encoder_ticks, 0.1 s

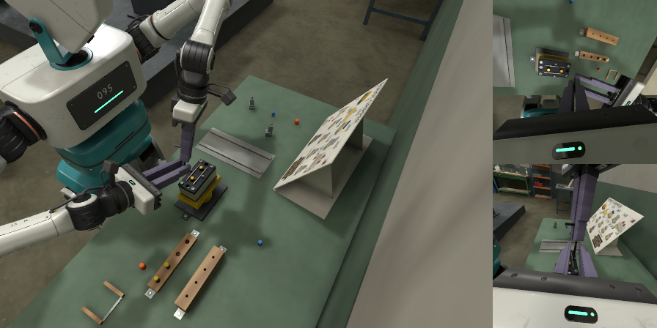R joints 105 64 -114 129 -30 18 -66, 388 -19 228, 16 93 -34, 99 -17 0, 20. L joints 129 25 -109 101 -45 67 86, 392 -2 259, -4 -33 -94, 35 -89 29, 4. Torso joints 372. Base. Camera 781 -351 882, -31 52 -80, 86 52 1
3247,2778,751,3517,1711,2249,1297,20,3519,2333,810,3202,1531,2810,3029,4,372,0,0,2048

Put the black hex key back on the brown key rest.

3254,2781,744,3522,1707,2242,1303,0,3519,2334,810,3202,1531,2810,3029,0,372,0,0,2048
